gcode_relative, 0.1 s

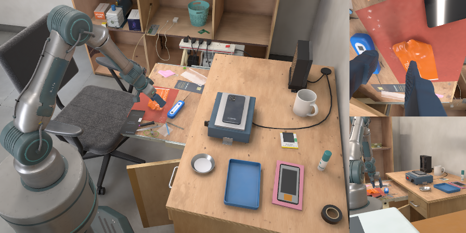R 590 214 67, 41 15 -90, -25 97 4, 50. Camera 171 -849 1115, 30 62 -72, 87 -49 -6

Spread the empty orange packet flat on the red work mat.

G91 G1 X-2.8 Y-0.3 Z0.0 A0.3 B0.4 C2.4 S50.1
